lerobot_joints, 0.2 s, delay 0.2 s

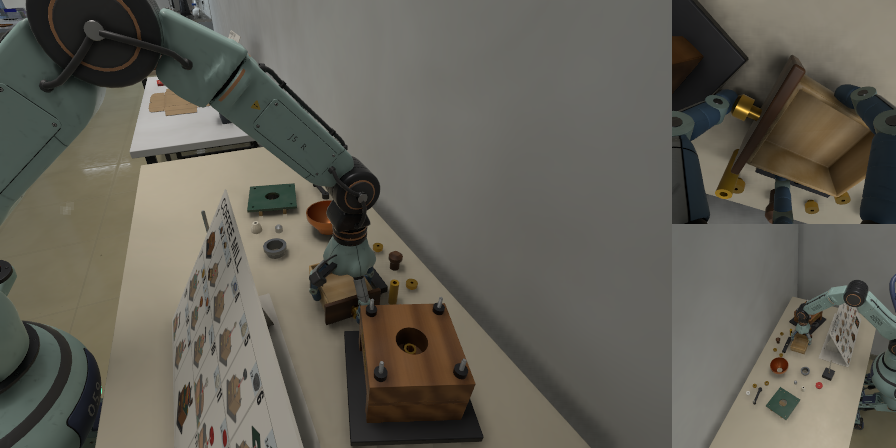R joints 2 34 93 0 43 -92, 513 -25 793, 0 -1 -100, -1 100 -1, 103, tips 0 -56 147, 54 29 147, -54 29 147. Torso joints 185. Base. Camera 316 -458 1303, 30 76 -57, 93 -37 -1
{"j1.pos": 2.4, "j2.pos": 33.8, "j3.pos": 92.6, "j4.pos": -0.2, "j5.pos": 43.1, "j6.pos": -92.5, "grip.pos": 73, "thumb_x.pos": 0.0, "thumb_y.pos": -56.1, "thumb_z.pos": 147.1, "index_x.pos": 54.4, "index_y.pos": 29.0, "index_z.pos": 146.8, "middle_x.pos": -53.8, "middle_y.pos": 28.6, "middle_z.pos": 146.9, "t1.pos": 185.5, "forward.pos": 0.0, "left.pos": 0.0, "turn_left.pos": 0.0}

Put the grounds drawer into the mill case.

{"j1.pos": 2.7, "j2.pos": 29.2, "j3.pos": 90.7, "j4.pos": 0.8, "j5.pos": 50.5, "j6.pos": -83.3, "grip.pos": 62, "thumb_x.pos": 0.0, "thumb_y.pos": -44.3, "thumb_z.pos": 146.9, "index_x.pos": 28.4, "index_y.pos": 19.9, "index_z.pos": 145.8, "middle_x.pos": -28.3, "middle_y.pos": 19.9, "middle_z.pos": 145.9, "t1.pos": 185.6, "forward.pos": 0.0, "left.pos": 0.0, "turn_left.pos": 0.0}
